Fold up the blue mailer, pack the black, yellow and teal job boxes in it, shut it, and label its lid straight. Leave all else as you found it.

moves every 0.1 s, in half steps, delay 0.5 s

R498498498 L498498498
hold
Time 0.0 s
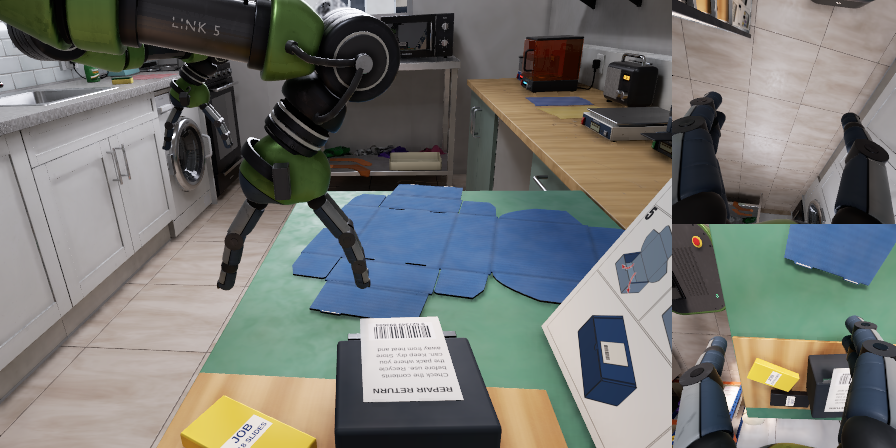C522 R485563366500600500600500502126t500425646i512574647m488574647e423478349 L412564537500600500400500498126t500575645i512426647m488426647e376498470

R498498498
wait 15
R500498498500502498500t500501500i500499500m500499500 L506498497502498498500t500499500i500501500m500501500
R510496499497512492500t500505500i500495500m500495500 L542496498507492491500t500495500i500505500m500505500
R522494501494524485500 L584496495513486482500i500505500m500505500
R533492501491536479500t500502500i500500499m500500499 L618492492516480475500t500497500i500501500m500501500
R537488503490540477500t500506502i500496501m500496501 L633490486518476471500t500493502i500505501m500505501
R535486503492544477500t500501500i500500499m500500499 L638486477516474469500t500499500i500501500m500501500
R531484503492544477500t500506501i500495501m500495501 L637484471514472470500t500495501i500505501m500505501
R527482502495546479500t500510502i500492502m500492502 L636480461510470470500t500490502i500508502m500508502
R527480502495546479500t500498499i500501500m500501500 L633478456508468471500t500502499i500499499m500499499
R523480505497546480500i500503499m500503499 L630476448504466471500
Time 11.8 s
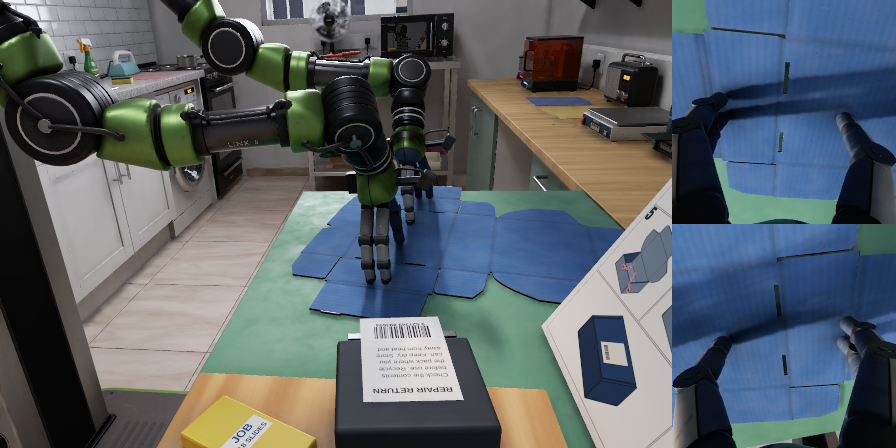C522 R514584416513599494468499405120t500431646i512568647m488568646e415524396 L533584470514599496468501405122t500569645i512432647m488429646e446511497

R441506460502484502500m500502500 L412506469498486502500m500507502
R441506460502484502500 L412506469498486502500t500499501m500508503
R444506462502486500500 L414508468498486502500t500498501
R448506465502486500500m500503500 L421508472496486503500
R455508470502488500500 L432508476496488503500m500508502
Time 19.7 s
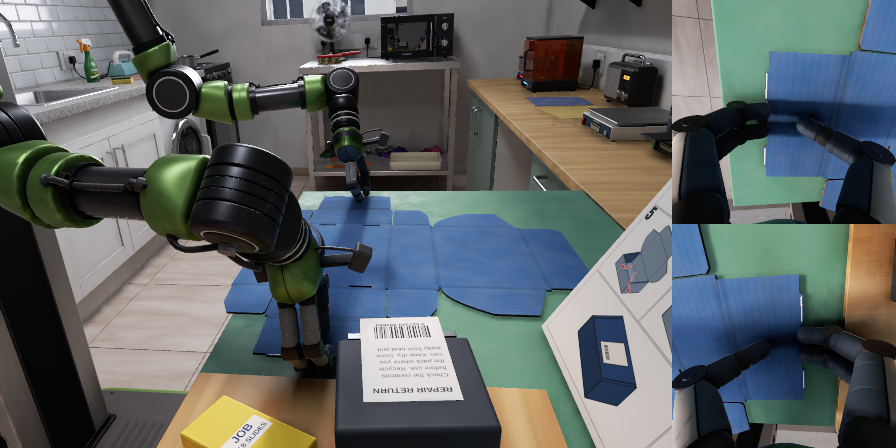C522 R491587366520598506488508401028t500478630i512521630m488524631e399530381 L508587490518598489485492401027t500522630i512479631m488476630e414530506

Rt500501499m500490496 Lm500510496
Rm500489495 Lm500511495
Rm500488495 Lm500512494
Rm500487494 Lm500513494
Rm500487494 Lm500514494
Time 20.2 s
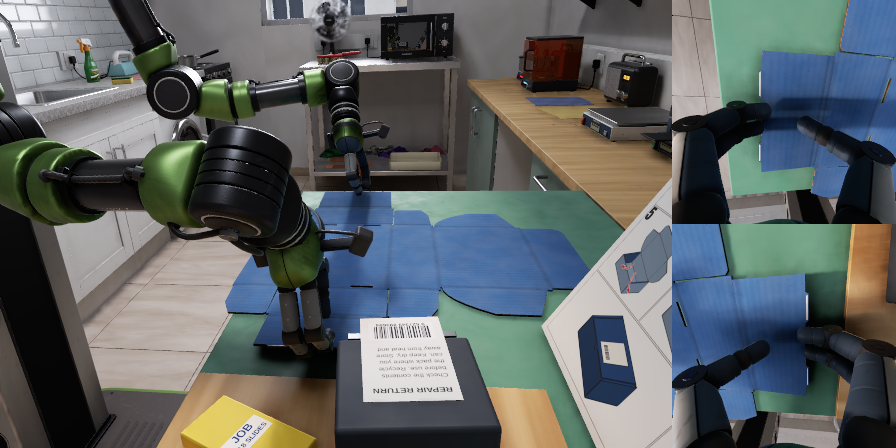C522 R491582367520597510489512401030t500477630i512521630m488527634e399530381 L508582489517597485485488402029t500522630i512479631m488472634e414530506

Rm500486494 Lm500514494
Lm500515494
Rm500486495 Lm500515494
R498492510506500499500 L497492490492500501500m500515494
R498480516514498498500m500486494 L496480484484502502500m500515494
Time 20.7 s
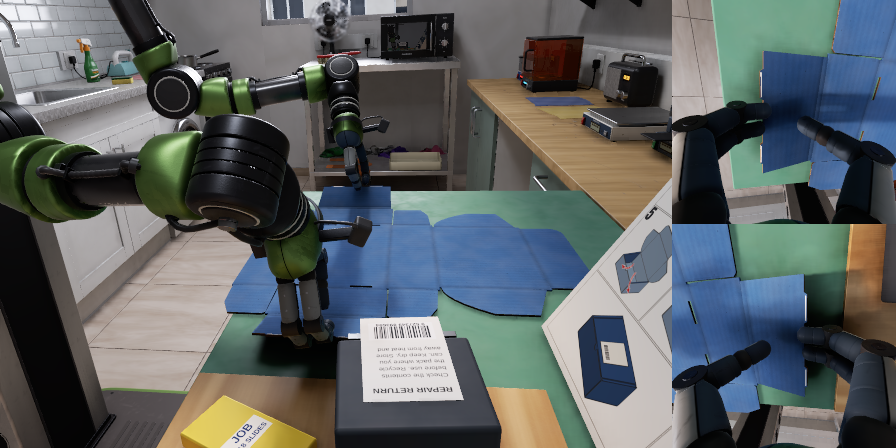C522 R491580368520597511490513401028t500478629i512521630m488526632e399530380 L507580489517597485484487402028t500522630i512479631m488474632e414530506

R500468524520496497500m500485494 L494468477478502503500m500516494
R501464532522496497500 L493464469478504503500m500516494
R502466538520496497500m500485495 L492466463480504503500m500516494
R500472540520498499500 L490472459482504503500m500516495
R500480542518498499500m500491500 L489478457482502503500m500511498
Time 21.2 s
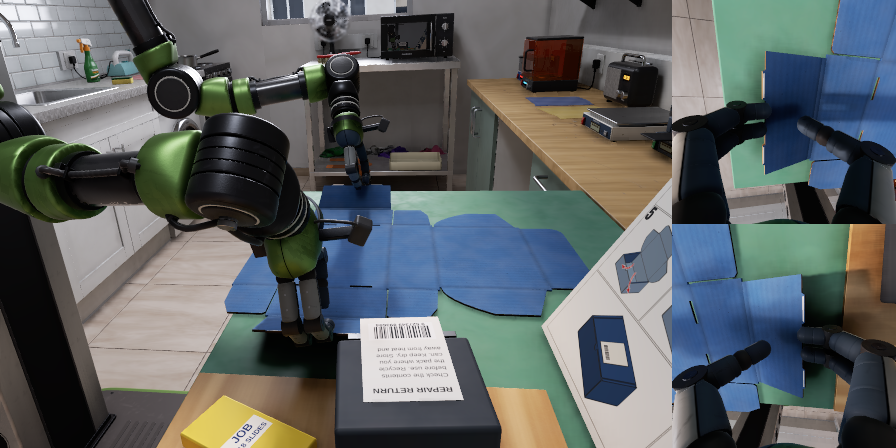C522 R491580368521597512490514402027t500478629i512521630m488524631e399529380 L508580489517597483484486402028t500522630i512479631m488476631e415530506

R500482540516498500500m500496502 L490482459484502502500
R499486533512498498500m500501503 L491486469486500502500m500499504
R499492522m500504505 L493492481m500497504
Rm500507505 L495496491496500501500m500494506
Rm500508506 Lm500492506
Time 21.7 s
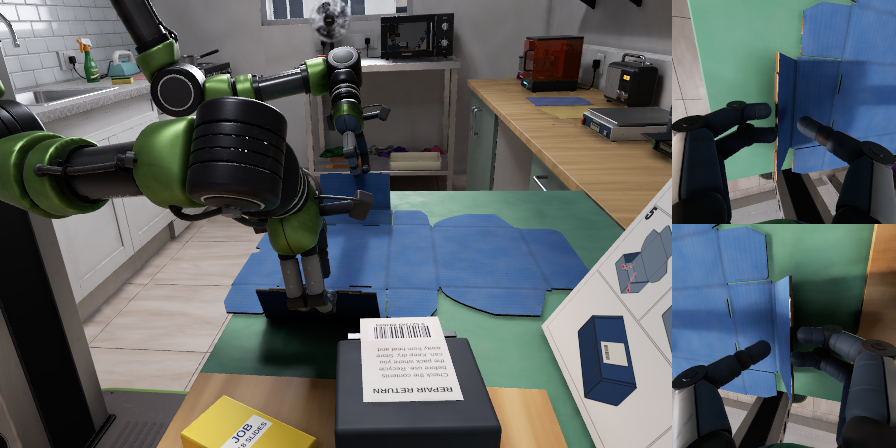C522 R492572374522594526493528404020t500478629i512521630m488510624e401529379 L507572483514594470481473406020t500522630i512479631m488490623e416529506

R495494497m500509506 L499492504m500490507
R495480481498502500500m500509505 L501480520504500499500m500490506
R506472471488502502500m500509505 L514472526512498498500m500490506
R528472470476506502500m500505502 L536474523524494496500m500493503
R551480478466506503500m500501499 L556480510534492495500m500498499
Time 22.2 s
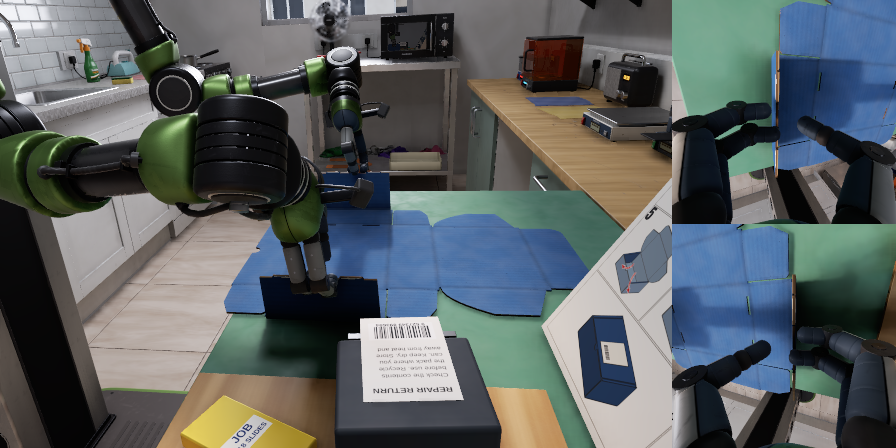C522 R492570378522593530494532406022t500478629i512521630m488513627e400529380 L506570479513593465481468407021t500522630i512479631m488488626e416529506

R571494487462508504500m500498498 L572494495538492494500m500501498
R587510501468506505500 L584510477532494495500m500502498
R598528518478504503500 L591528458522496497500
R600546531 L587546444
R591562541 L578562440
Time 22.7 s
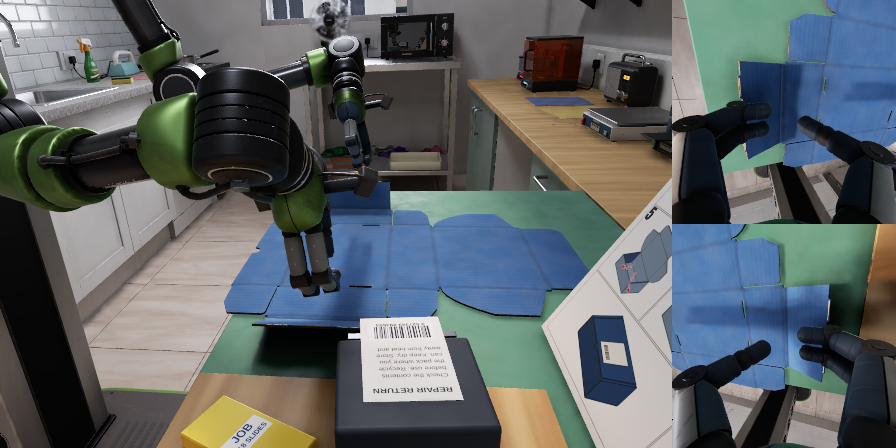C522 R495566373521595521492523403026t500478629i512521630m488523633e403528379 L510567482515595474483477404027t500522630i512479631m488477633e419528506

R570574538 L557572447
R539580531 L531580461
R515576520 L511576476
R502566512 L500566488
R497548507 L497548496
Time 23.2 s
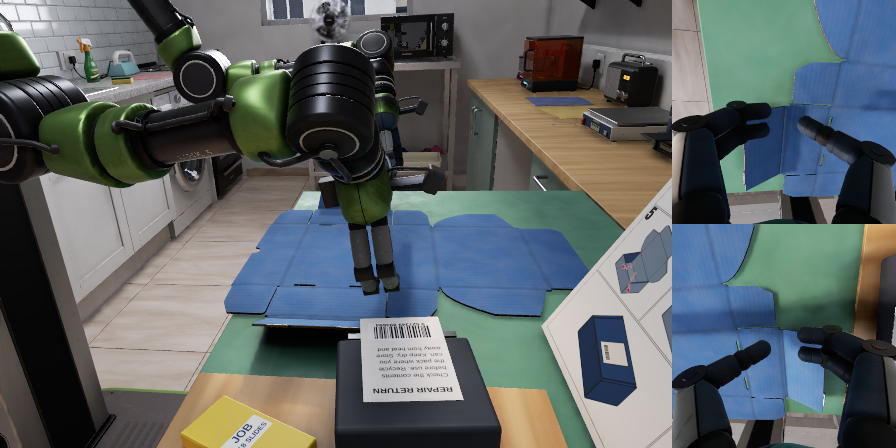C522 R514573376519598506489509401026t500478629i512521630m488521631e418521379 L527573475517598489485492401026t500522630i512479631m488479631e434521501

hold
hold
L496506501
hold
hold
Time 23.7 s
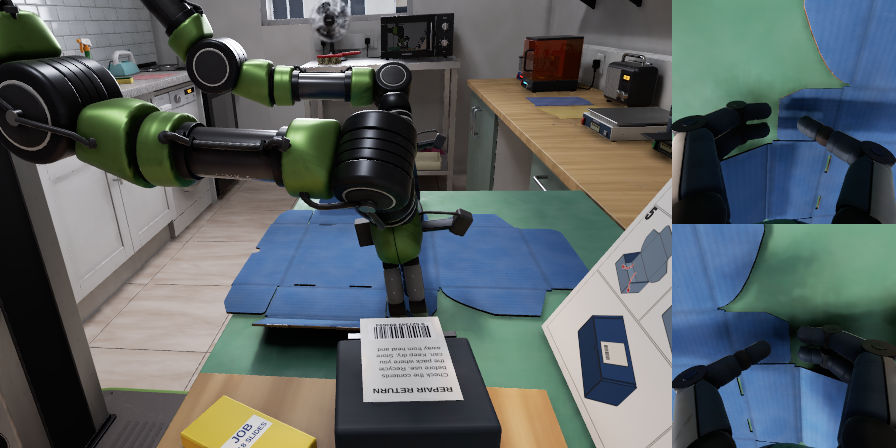C522 R519587380519598506489508401026t500478629i512521630m488521631e424518380 L531587470517598489485492401026t500522630i512479631m488479631e439517499

R499502508m500501501 L495504493
R500502516 L496504484
R502500524 L495504479t500501500
R502500526 L494502477
L495502483m500499502
R500498512 L494500489
R499488508504500499500m500498501 L495488493496500501500m500502502
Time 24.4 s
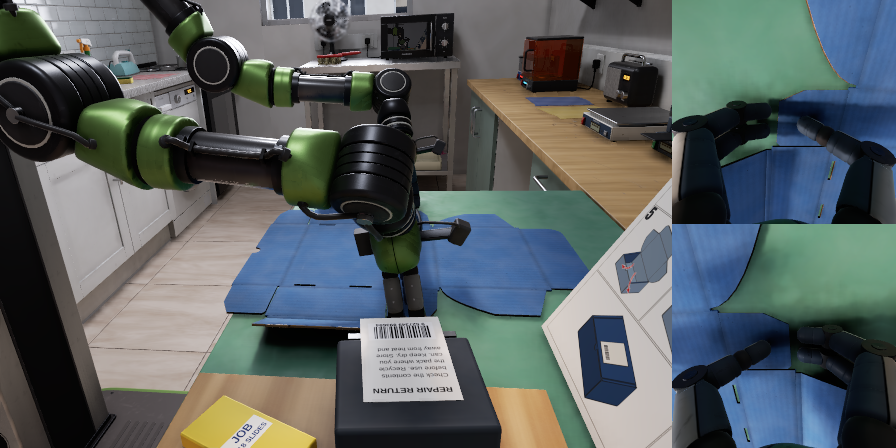C522 R519588380520598506489508401025t500478629i512521630m488520630e424518380 L532588470518598489485492401026t500522629i512479631m488479630e440517499

R499474508506500499500 L495474493494502501500
R500460510510498499500m500495500 L497462490490502501500m500505500
R498452512510498499500m500494499 L496454488490502500500
R496460511m500492498 L495462491m500508497
Rm500491496 Lm500510496
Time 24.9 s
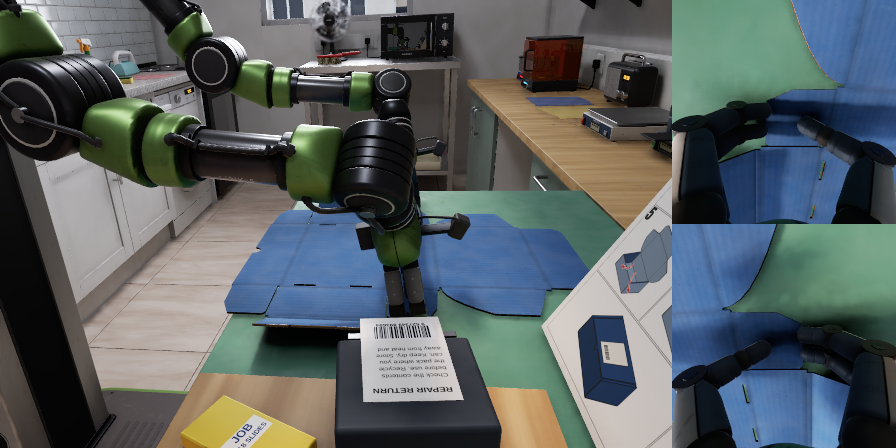C522 R520587383520598506489508401027t500478629i512521630m488524631e424518381 L531587467518598489485492401028t500522629i512479631m488476631e439517498

R497490507504500499500m500489495 L495490495m500511496
Rm500489495 Lm500511495
Rm500488495 Lm500512495
Lm500512495
Rm500487495 Lm500513495
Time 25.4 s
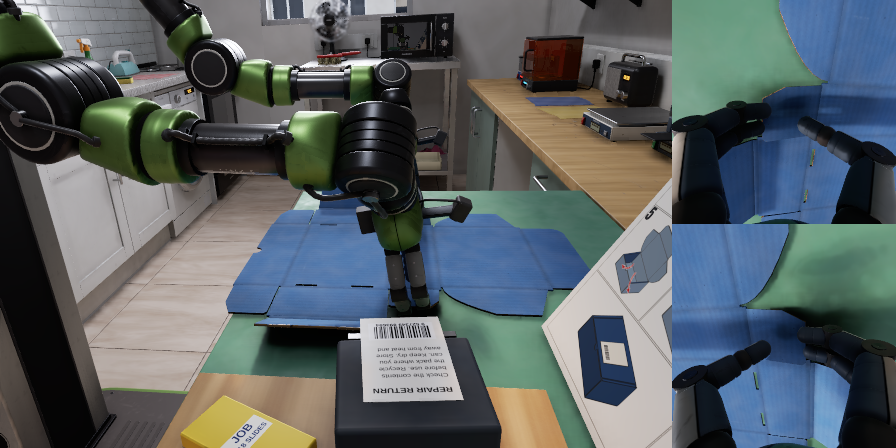C522 R520581385520597510490513401028t500478629i512521630m488527634e423519381 L531581465518597485484487402029t500522629i512479631m488473634e438518498

Lm500513495
Rm500486495 L495500495m500514495
Lm500514495
R499498508m500486495 L495498493m500514495
R498484516504500499500m500485495 L494486485494500501500m500514495
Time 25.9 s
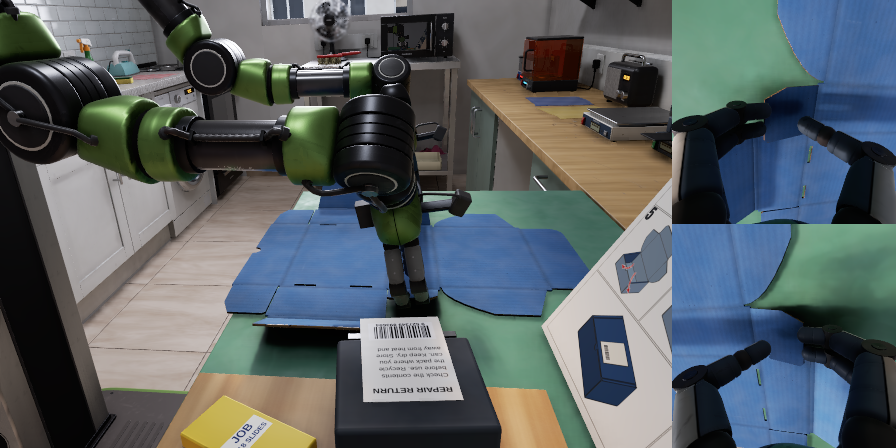C522 R520580385520597511490514401027t500478629i512521630m488525631e423518381 L531580465518597484484487402028t500522629i512479631m488475632e438518498

R500470526508498499500 L492472473490502501500m500514495
R502462538512498498500m500485496 L490462463486502502500m500515495
R503462546514498498500 L489462453486502502500m500515495
R502470552514498498500 L488468449486502504500
R502476556514498500500m500493501 L488476445486502504500
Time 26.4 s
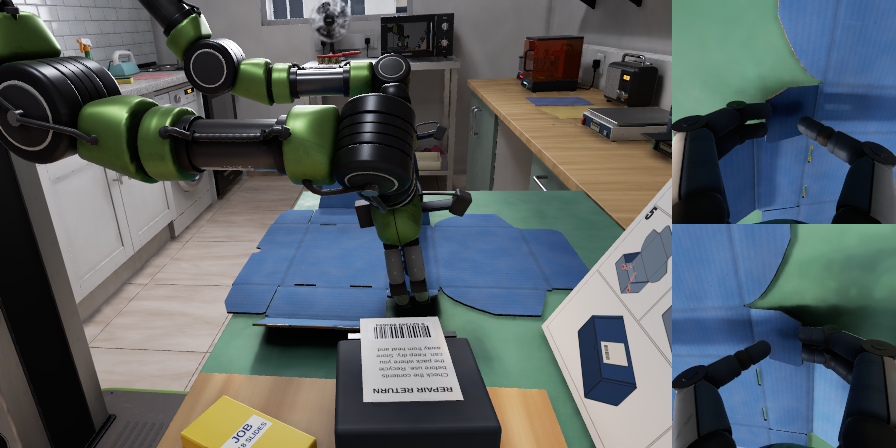C522 R520580384520597511490514401027t500478629i512521630m488524630e423518381 L531580465518597485484487402028t500522629i512479631m488477631e438518498

R502482556514498500500m500499503 L488482445486502502500m500502502
R503486558514498498500m500504505 L487486443486502502500m500498504
R501498559518498499500m500507506 L487498443484502502500m500494505
R501512559520496499500m500509506 L485512444481502505500m500491506
R500526557528496498500m500511506 L486526446473504506500m500490506
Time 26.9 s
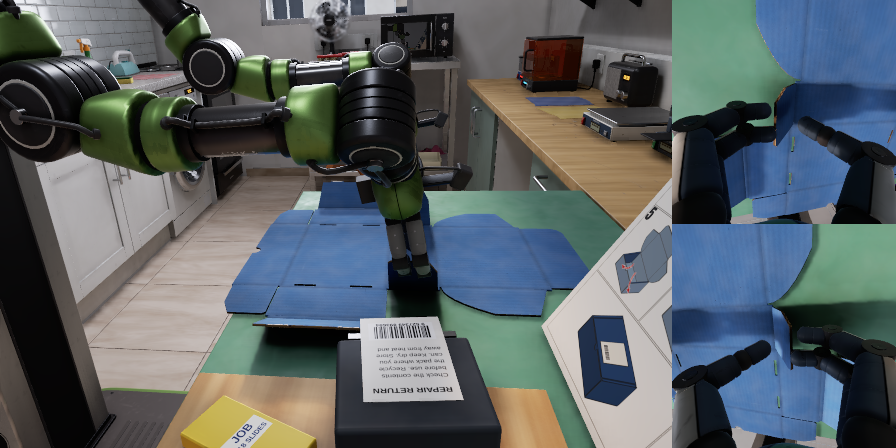C522 R521572391521596518492520402020t500478629i512521630m488510624e423519382 L530572458516596477483480404021t500522629i512479631m488490624e438518497

R500534553532494495500m500511505 L486536448468506505500m500488506
R501534546534494487500m500508502 L489536453463508495500m500492503
R500536542533492479500m500506501 L488536459462508488500m500494502
R498542539528494473500 L488542463467506483500m500496501
R497542535520494475500m500502500 L489542467473504482500
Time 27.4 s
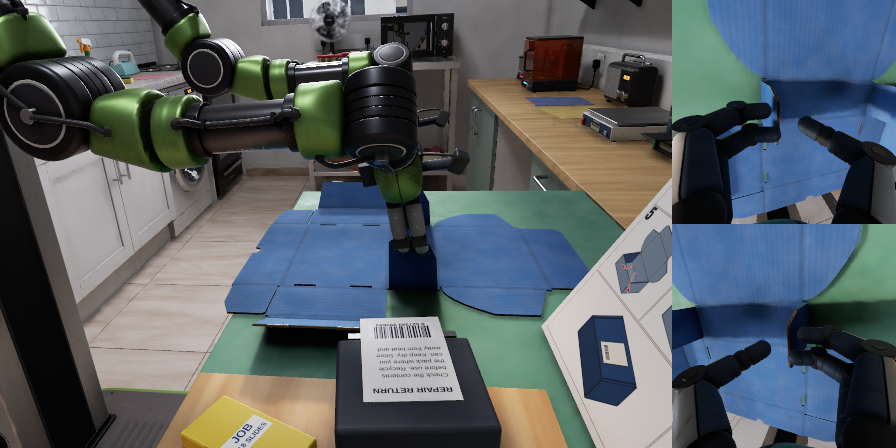C522 R522571402521593529493531405022t500478629i512521630m488514630e424518384 L528571447513594467482470406022t500522629i512479631m488487628e439517495

R498534525 L492532477484502486500
R498518514507498491500m500499499 L496518486491502491500m500499500
R499506506 Lm500501500
Rm500498499 Lm500501500
Lm500502500
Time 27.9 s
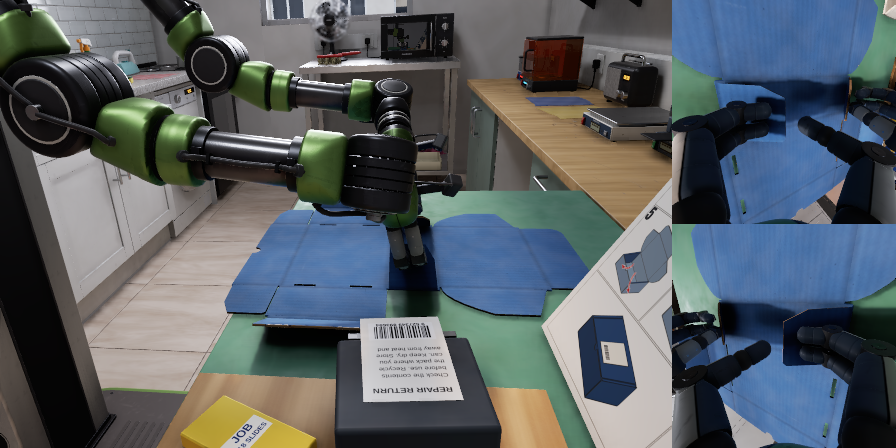C522 R523579412529583548502550413027t500478629i512521630m488524633e425518384 L526579438515583446475450417028t500523629i512479631m488477632e440516495

R496502503m500497499 L494504499m500502500
R482482503m500497500 L480482501m500502500
R462458502m500497500 L463458508m500502500
R443436500 L446438514m500502500
R431424498 L434424520
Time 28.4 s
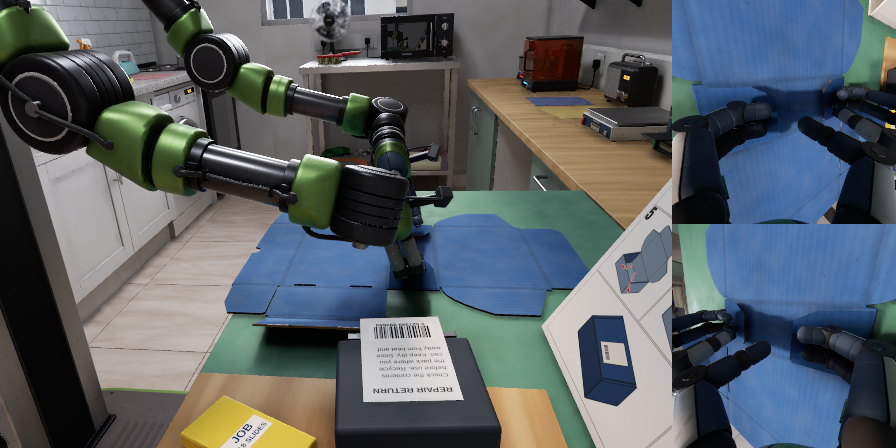C522 R523581414533579551506553415027t500478629i512521630m488523631e426517384 L526581436519579442472448419027t500523629i512479631m488477631e441515494

R425424499 L426424521
R429430499 L430430519
R447452500m500501500 L449452514
Lm500499500
L488490504
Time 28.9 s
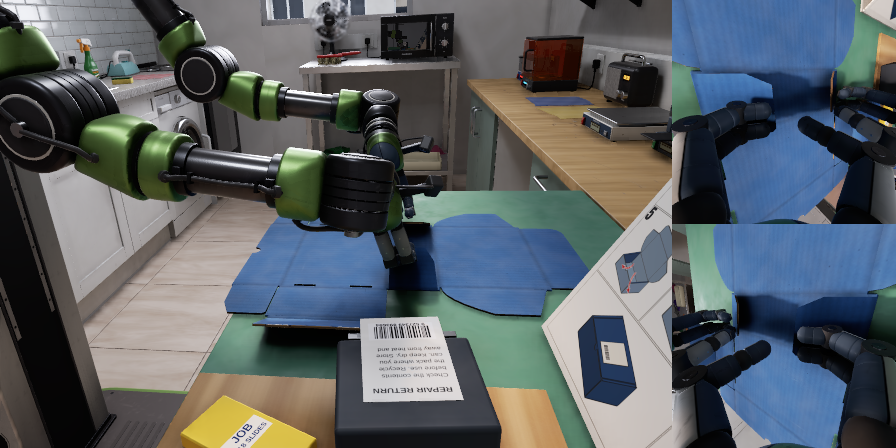C522 R518576414533579552506553415025t500478629i512521630m488520630e419522385 L522576437518579442472447420026t500523629i512479631m488479631e434521496

hold
hold
hold
hold
hold
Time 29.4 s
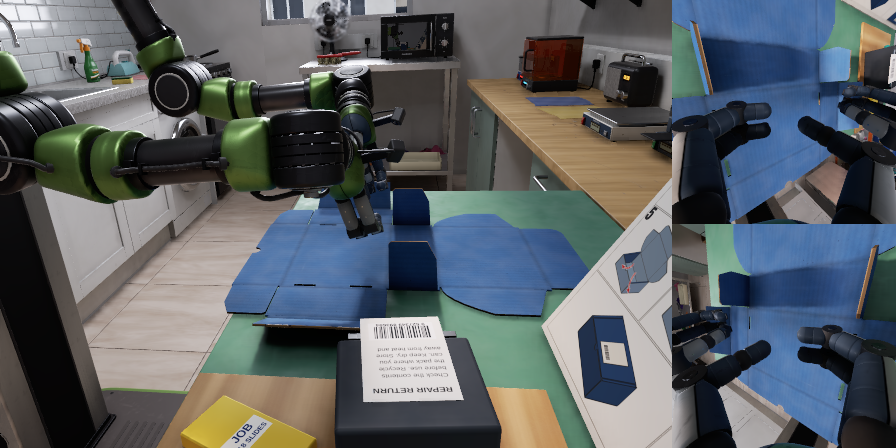C522 R507565414533579552506553416025t500478629i512521630m488521630e405528387 L511565440518579441472447420026t500523629i512479631m488479631e420528498

R474500504501514504500 L497508496515498504500t500508500i500491500m500492500
R451502507501530510500 L499520492527494506500t500509500m500491500
R429502513502542516500 L498526486540492508500t500507500
R421502514503546518500 L498530486544492510500
R419502514503548518500 L498530486546490509500
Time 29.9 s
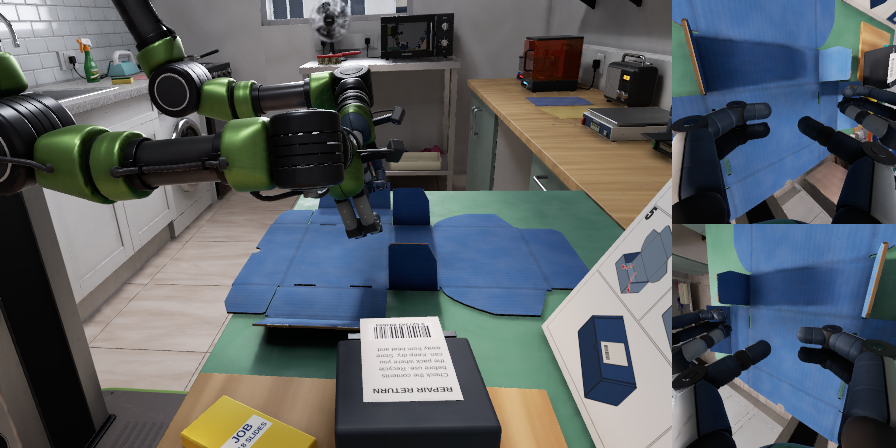C522 R507565414533579552506553416025t500478629i512521630m488521630e405528387 L511565440518579441472447420027t500523629i512479631m488479631e420528498

R421504514501548518500 L500532488548490509500
R423504514501550518500 L500532486548490509500
R423504514503548518500 L500532488548492509500
R421504514503548518500 L500530488546490509500
R421504514503548518500 L499532490544492510500
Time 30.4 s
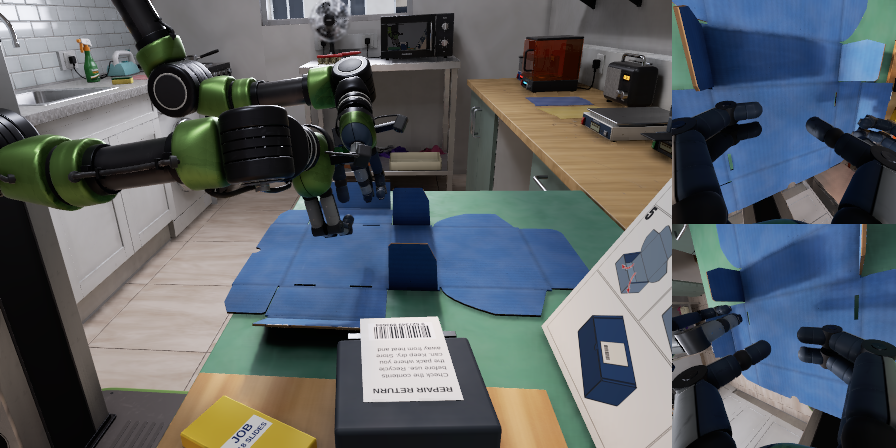C522 R497566415536581545484554417025t500478629i512521630m488521630e391532390 L511570439516590459477463410044t500531629i512471631m488470631e421527496

R421504514501548518500 L499548490533494507500
R423504514501550518500 L499566492
R429504513501548518500 L497572496508498501500
R437506512502546516500 L498564500
R435522512502538512500 L498542500
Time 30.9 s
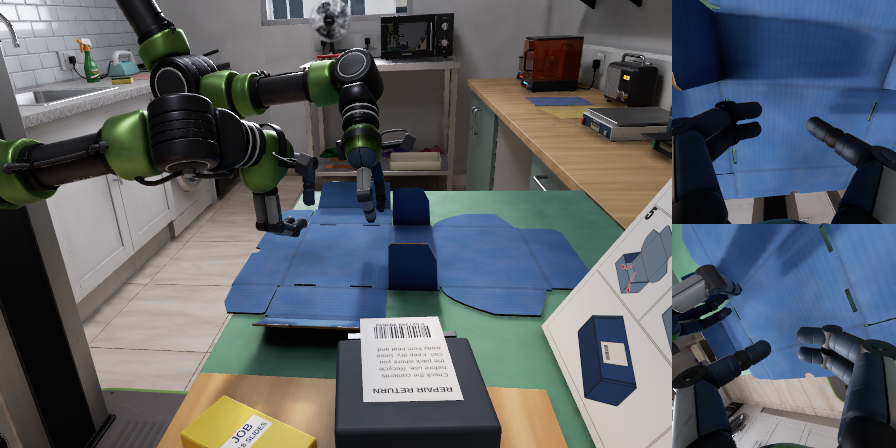C522 R483567418539586534451550428025t500478629i512521630m488521630e369535393 L511577437511599490485492401044t500531629i512470631m488470631e425524489

R427542513501526508500
R429566511501514506500 Lt500502502
R441576509 Lt500503503m500501501
R460560506
R478536503 Lt500504504m500502502
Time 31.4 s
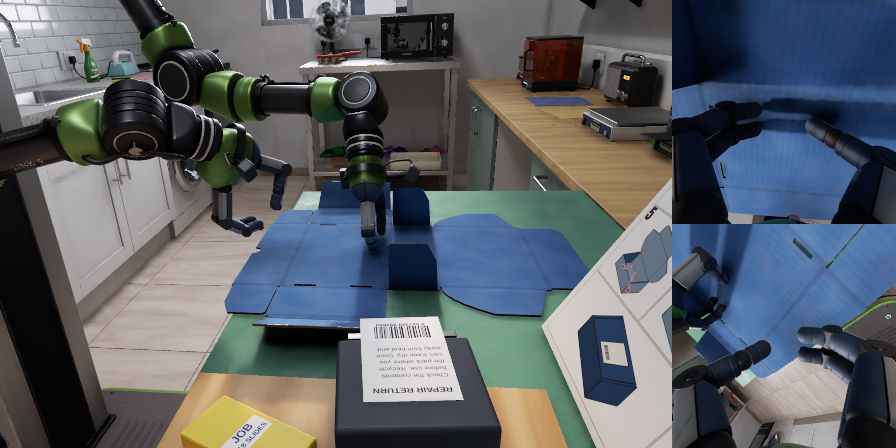C522 R467569420537591521424542451025t500478629i512521630m488521630e348532391 L511588436509600501487502401043t500529628i512470631m488469630e429521485

R492514501
Lt500504505
Lt500505505m500502502
Lt500505505
Lt500506505
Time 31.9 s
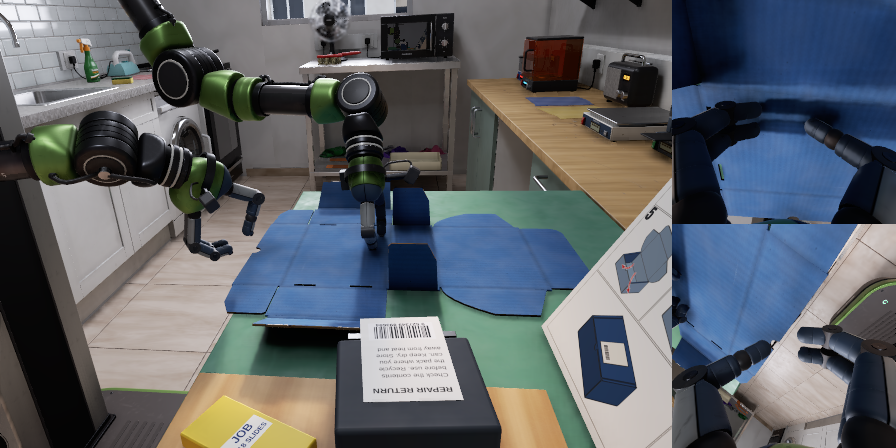C522 R457580422536591519420541456025t500478629i512521630m488521630e339529387 L511588435509600501487502401043t500529627i512470631m488469629e429521485

Lm500503502
R504500499
R506502501 Lt500507505
Lm500502501
R506502499 Lt500507505
Lt500508505
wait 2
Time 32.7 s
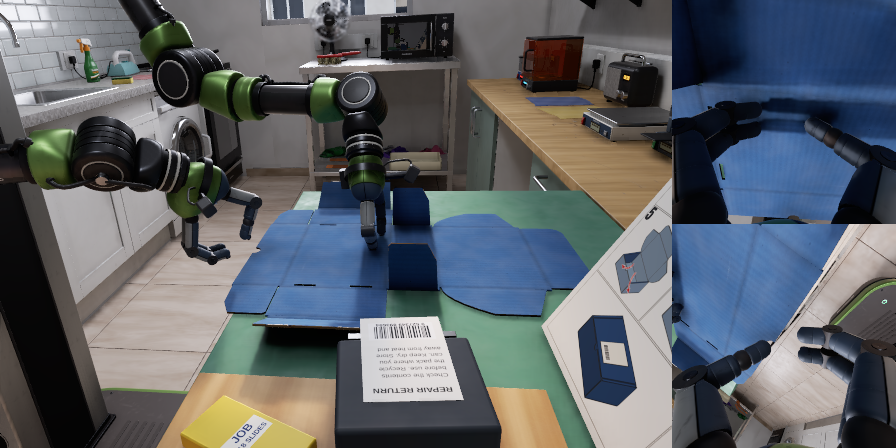C522 R456581422536591519420541456025t500478629i512521630m488521630e338528387 L511587436509600500487501401042t500530629i512470631m488470631e429521485

R504518499 Lt500509505
R506536499
R510550499
R516552500 Lm500501500
R530538497 Lt500510505
R542524494
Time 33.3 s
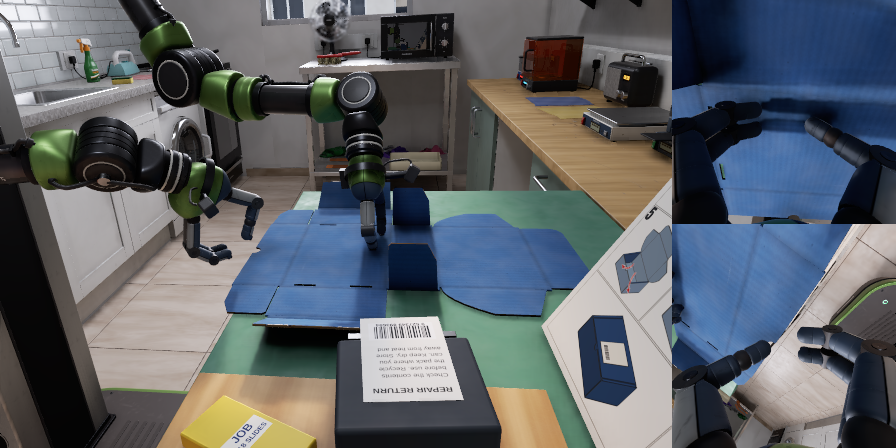C522 R457581422536591519420541456025t500478629i512521630m488521630e339529387 L511587436509600500487501401042t500530629i512470631m488470631e429521485

R538510494
R526500496 Lt500511505
R520482499t500499501
R522462501i500498500
R528444500498500502500
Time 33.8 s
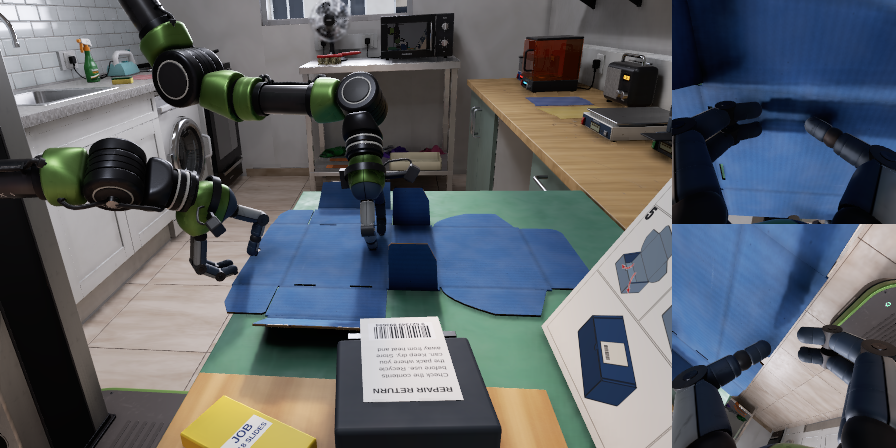C522 R459589422536591519420541456025t500478629i512521630m488521630e343530388 L511587436509600500487501401042t500530629i512470631m488471631e429521485

R534438499497500505500i500497499 Lt500512505m500499500
R544438495497502507500m500499500
R552442494497502507500i500494497
R560450493i500492497
R568458492497500505500i500490496
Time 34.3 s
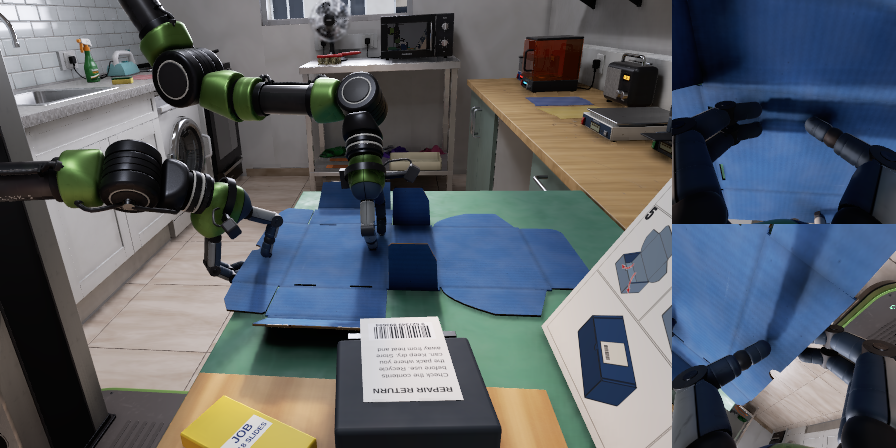C522 R464587421536591520420541456027t500478630i512524632m488521630e347531389 L511587436509600499487501401042t500530629i512470631m488471631e429521485

R571470491i500489496
R573480491498498500500i500488495
R575494491501500496500i500488495 Lt500512505
R573506491503500493500i500488495
R571522489504500489500i500490496
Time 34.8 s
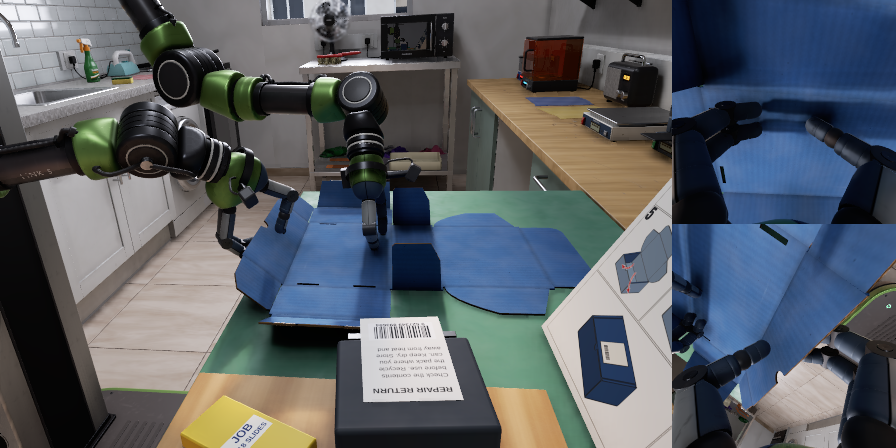C522 R472576420533593518418537456029t500478630i512527633m488521631e356533391 L512587436510600499487500401043t500531629i512470631m488471630e429521485

R563530490506500487500
R545528493506500489500
Ri500498500
Ri500500503
Ri500501504
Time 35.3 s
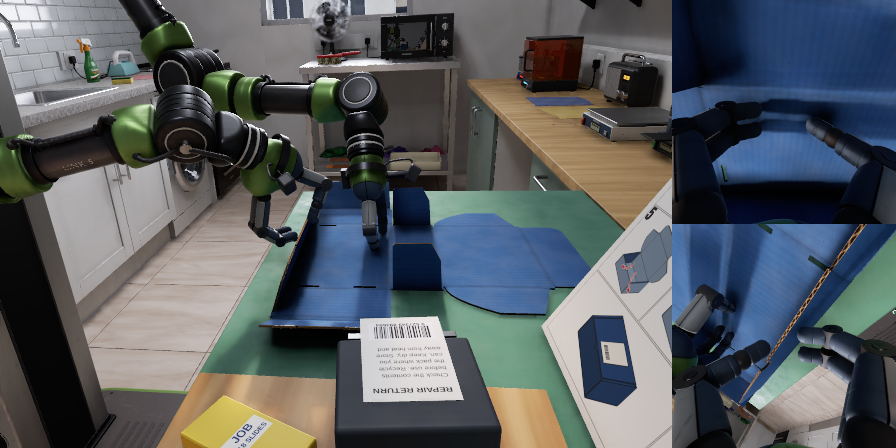C522 R486574419533593518418538456025t500478630i512519629m488521631e368535393 L512587436510600499487500401044t500531629i512470631m488470630e429521485

Ri500502505
Ri500504506
R508506499500498500500i500505507
Ri500506508 Lt500510504
Ri500507509
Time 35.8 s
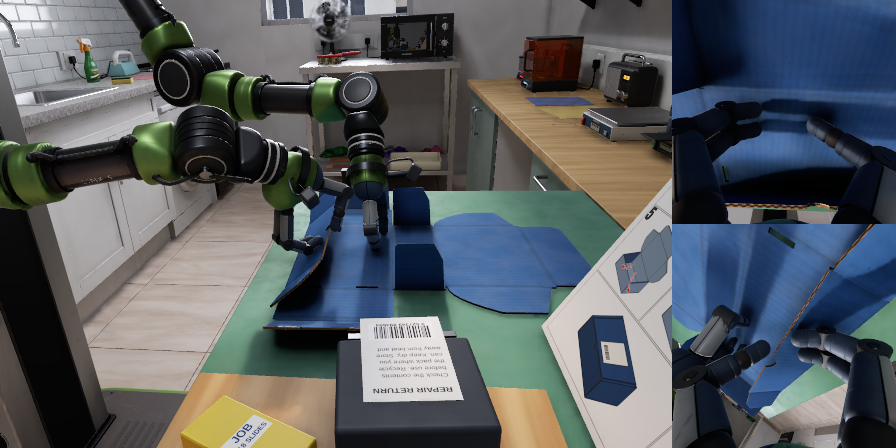C522 R492577418538590521421544458023t500478630i512515625m488521631e371535393 L512587436510599499488500401044t500532630i512470631m488470631e430521485

Ri500508509
Ri500508509
Ri500509509
Ri500510509 Lt500509505
Ri500511509
